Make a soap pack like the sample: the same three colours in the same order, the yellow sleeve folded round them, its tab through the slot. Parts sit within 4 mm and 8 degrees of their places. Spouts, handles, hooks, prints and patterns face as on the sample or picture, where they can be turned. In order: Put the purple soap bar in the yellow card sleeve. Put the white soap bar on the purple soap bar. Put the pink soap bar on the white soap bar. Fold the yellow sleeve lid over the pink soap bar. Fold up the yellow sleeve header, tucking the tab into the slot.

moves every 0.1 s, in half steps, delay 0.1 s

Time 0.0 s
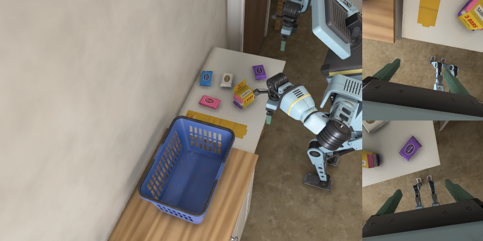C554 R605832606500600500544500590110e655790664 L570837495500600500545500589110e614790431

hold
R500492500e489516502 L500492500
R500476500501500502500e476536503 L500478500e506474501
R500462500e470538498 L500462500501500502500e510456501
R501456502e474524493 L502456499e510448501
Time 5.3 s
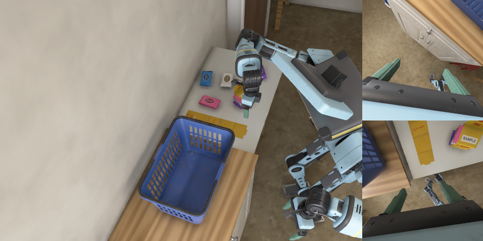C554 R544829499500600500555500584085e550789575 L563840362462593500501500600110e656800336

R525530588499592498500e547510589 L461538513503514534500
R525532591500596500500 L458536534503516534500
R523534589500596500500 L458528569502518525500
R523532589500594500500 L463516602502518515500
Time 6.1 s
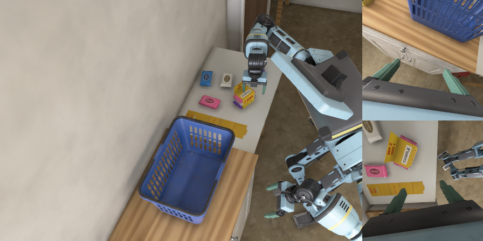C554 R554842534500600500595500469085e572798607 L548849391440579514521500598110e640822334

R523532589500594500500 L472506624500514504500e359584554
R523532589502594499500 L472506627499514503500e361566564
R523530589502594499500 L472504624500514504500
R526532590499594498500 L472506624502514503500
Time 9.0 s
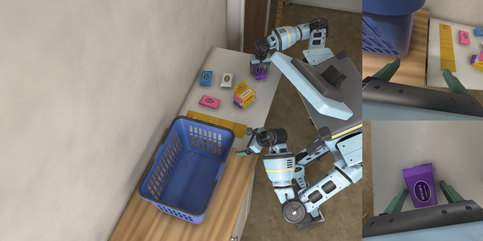C554 R575890610500600500400500490085e651823619 L531853464441574532548500588110e575849380

hold
hold
R500500500500500500468
hold
hold
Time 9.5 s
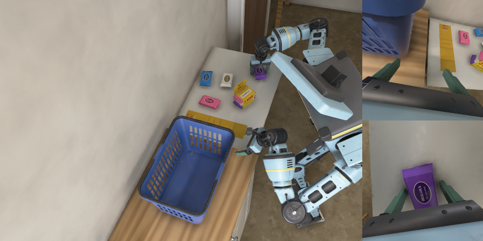C554 R575891610500600500400500491076e651823619 L531853464441574532548500588110e575849380

hold
hold
hold
R500488500
R500470500
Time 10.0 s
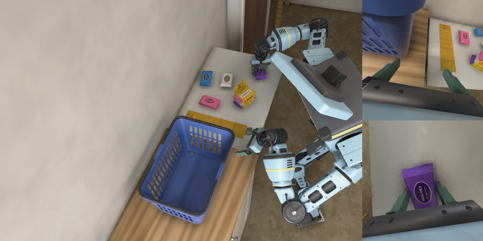C554 R575891610500600500400500491064e651823619 L531853464441574532548500588110e575849380

R499442498e506498498
R499412498502498499500e504496500
R496390493502494499500e490494504
R491382486500488500500e477482508
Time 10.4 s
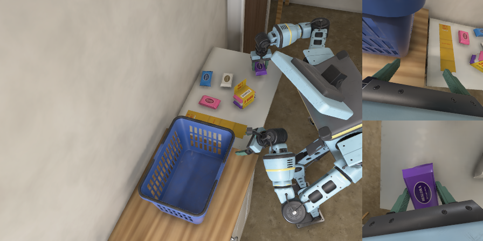C554 R574879610500600500400500490064e652823619 L531853464441574532548500588110e575849380

R482378478500480500500e466450514
R472386468502470499500e456428516
R455406448502454499500e431434518
R438438428499438498500e401470520
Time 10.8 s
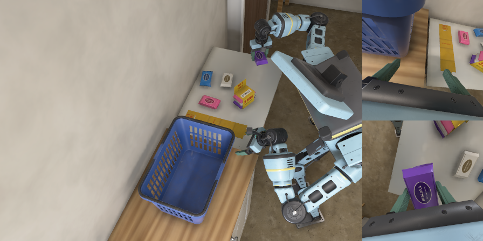C554 R569851604499600501404500472064e641810623 L531853464441574532548500588110e575849380

R426470417499426498500
R422500414500422500500
R421516413500420500500
R422518410500420500500
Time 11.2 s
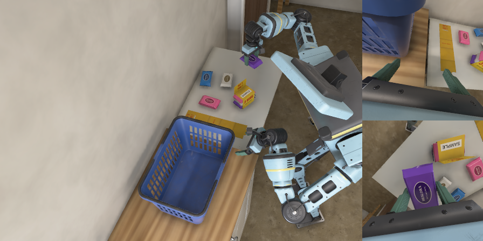C554 R556846589500600501428501431064e621810625 L531853464441574532548500588110e575849380

R422518410500422500500
R422518410501422502500
R420520411499420503500e382516456
R420518411498420501500e389514447
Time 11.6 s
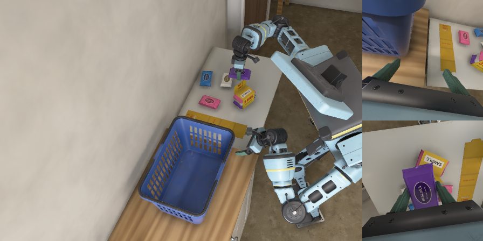C554 R539850569500600501480501402064e593814620 L531853464441574532548500588110e575849380

R421516413500422500500e396512440
R423518412501422502500
R421518413499422503500
R425524415500424500500
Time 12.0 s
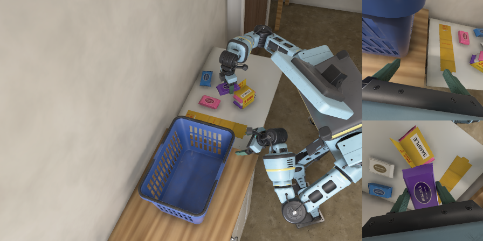C554 R522854550500600501539501408064e570817607 L531852464441574532548500588110e575848380

R429532422500428500500
R437544431501438502500
R448558443499450503500
R460570459498462501500
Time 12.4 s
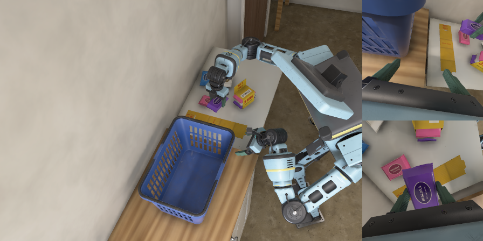C554 R507861532501600501580500440064e555821591 L531853464441574532548500588110e575849380

R472576475500474500500e487524475
R483576487501486502500
R491566494498494501500
R496554498498496501500
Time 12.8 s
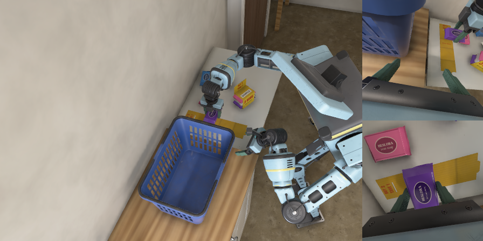C554 R500879525500600501591500459064e551829583 L531853464441574532548500588110e575849380

R498534501
R499514503
hold
hold
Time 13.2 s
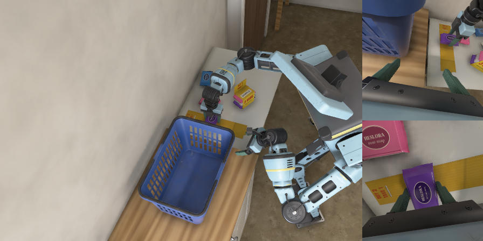C554 R500885525500600500592500461064e551830583 L531853464441574532548500588110e575849380

hold
hold
R502512496
R504524495
R504528495
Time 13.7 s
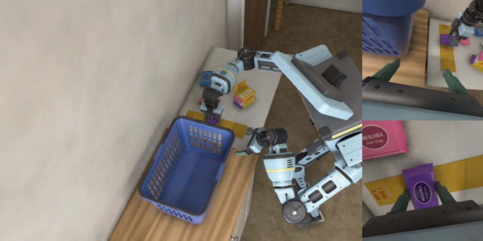C554 R500887525500600500592500461064e551831583 L531853464441574532548500588110e575849380

R501522497
R502514499
hold
hold
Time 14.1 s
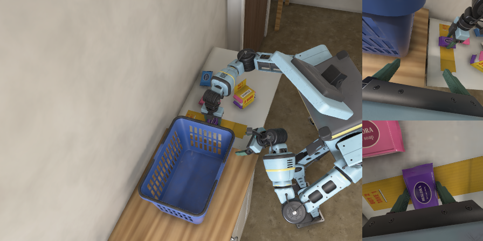C554 R501891524500600500592500461064e551833583 L531853464441574532548500588110e575849380

R500502500500500500522
hold
hold
hold
R500490500
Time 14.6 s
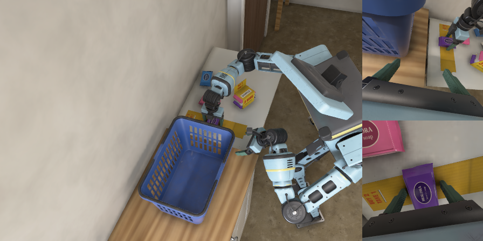C554 R501891524500600501592500461086e551833583 L531853464441574532548500588110e575849380

R500474500
R504452510500512500500
R510434527500532500500
R517436549500554500500
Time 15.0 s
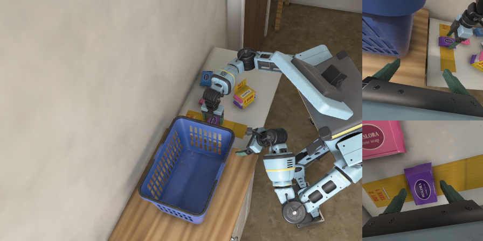C554 R501886525500600500591500458086e551831584 L531853464441574532548500588110e575849380

R524456568499576498500
R527476580499590498500
R529486583500594500500
R528488582500594500500e551484558
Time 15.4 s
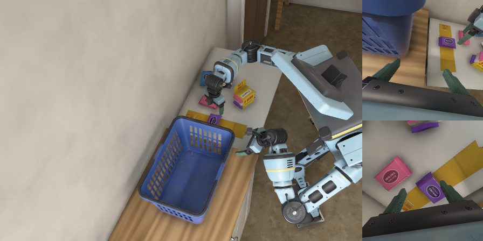C554 R505876538500600500557500418086e558827595 L531853464441574532548500588110e575849380

R528490582499594498500
R526490583499594498500
R526490583502594499500
R528490582500594500500
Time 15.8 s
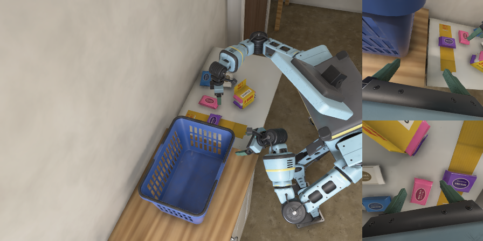C554 R511873556500600500490500400086e570824607 L531853464441574532548500588110e575849380

R529492583500594500500
R528490582499594498500
R527490580499594498500
R527494580500594500500
